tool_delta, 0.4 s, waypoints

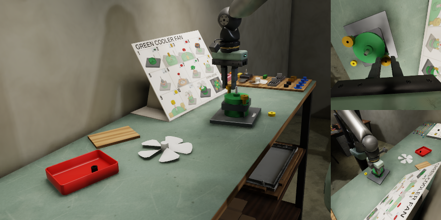R 204 298 1089, 0 100 0, -78 0 62, 23. Base. Camera 404, -2 33 95, 100 7 0

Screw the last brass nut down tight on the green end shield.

R500499508500500500477 B500499500
